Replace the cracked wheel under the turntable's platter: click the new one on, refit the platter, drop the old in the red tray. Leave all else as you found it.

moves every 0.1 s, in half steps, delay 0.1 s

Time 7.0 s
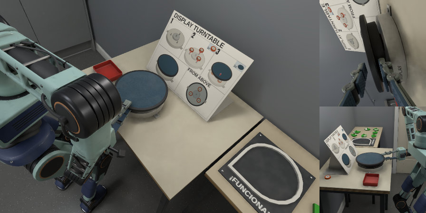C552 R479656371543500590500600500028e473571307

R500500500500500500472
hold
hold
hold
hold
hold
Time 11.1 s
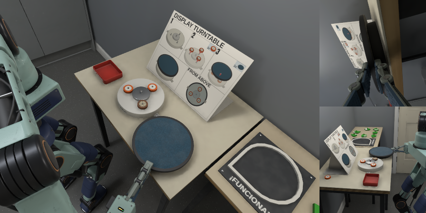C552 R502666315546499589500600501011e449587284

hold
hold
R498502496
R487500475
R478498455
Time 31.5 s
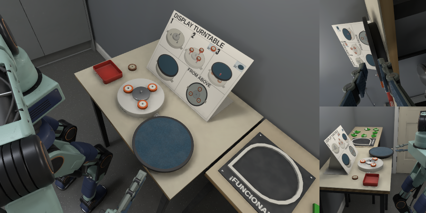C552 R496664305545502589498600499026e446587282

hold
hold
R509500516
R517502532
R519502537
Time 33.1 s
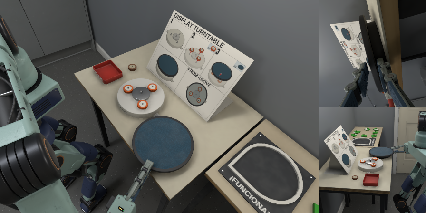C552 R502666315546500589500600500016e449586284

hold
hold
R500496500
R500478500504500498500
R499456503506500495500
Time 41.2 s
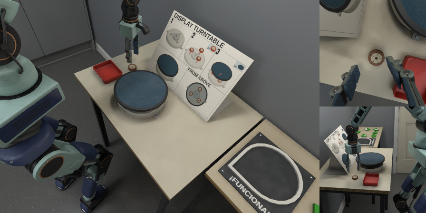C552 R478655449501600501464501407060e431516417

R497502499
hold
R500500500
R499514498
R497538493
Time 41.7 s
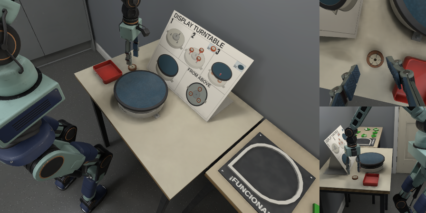C552 R478657449500600500464500407060e431518419

R496548491
R498544495
R497530499
hold
R500502500
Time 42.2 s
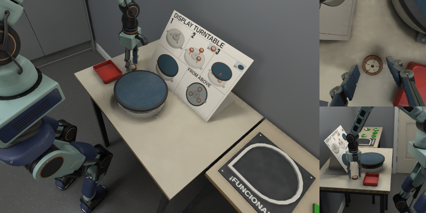C552 R477667448500600500464500407060e435524422

hold
R500500500500500500460
R500500500500500500460
R500500500500500500460
R502500499500500500460
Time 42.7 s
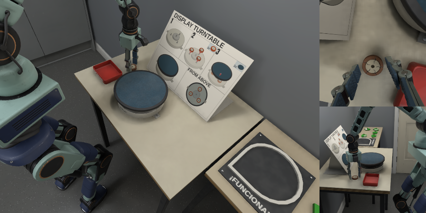C552 R477667448500600500464500407051e435524422

R500500500500500500460
R500500500500500500490
R500500500500500500490
R499484498500498500490
R495458498500494500500
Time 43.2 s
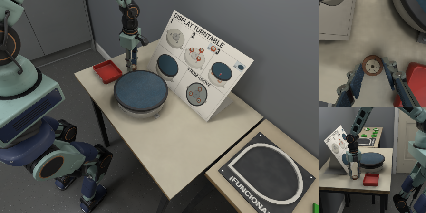C552 R477667448500600500464500407042e435524422

R476444491500488500500
R449444479498484501500
R430456470498482501500
R419466466498482501500
R414478464499482503500
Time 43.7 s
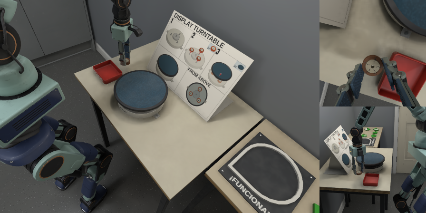C552 R467655444501600500475500403042e427512414

R416488465499480503500
R438506473498484501500
R468526488498488501500
R490528498
R499512498501498502500
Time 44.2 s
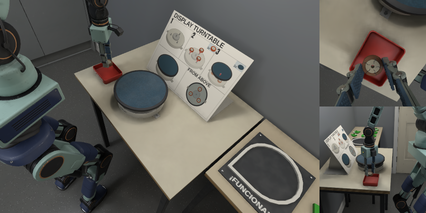C552 R449654436501600500491500400042e419506410

R499500498
hold
hold
hold
R501526506
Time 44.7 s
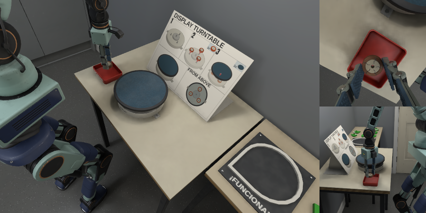C552 R449656436500600500492500400042e421506410

R503552512
R501554508
R501536502
R499518498
hold
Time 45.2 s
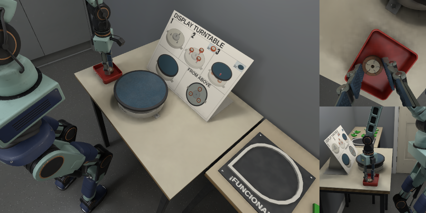C552 R449666438500600500492500400042e426513417

R500500500
hold
R500500500500500500512
hold
hold
hold
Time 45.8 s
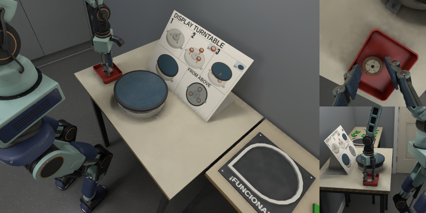C552 R449666438500600500492500400055e426514417

R500496500
R500470500
R500438500
R498412501
R498404501
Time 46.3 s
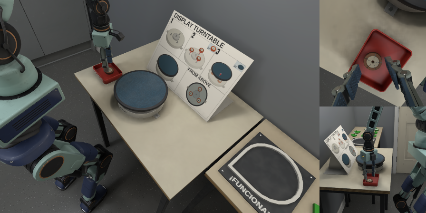C552 R449657438500600500492500400054e423509413

R500418500
R499446498
R500474500
hold
hold
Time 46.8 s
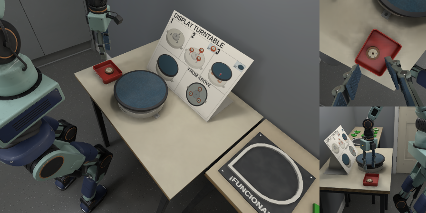C552 R449641438500600500492500400054e414499401

hold
hold
hold
hold
hold
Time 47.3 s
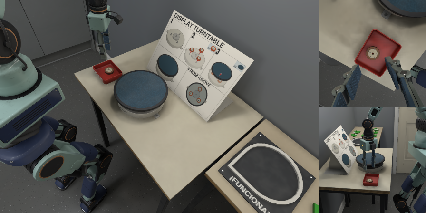C552 R449641438500600500492500400054e414499402

hold
hold
hold
hold
hold
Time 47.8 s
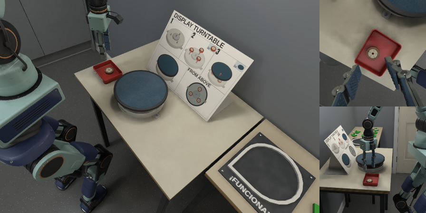C552 R449641438500600500492500400054e414499402

done
